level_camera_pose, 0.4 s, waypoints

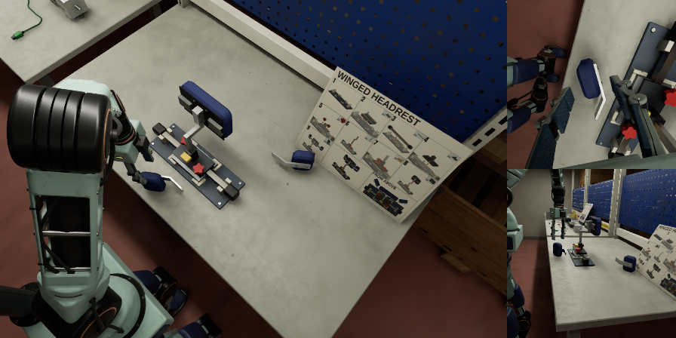R -313 847 417, 0 100 0, 16 0 99, 61. Base. Camera 1830, 0 90 44, 100 0 0
R422712354500600500516500599061 B500500500

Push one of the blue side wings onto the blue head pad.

R422731354500600501515499599061
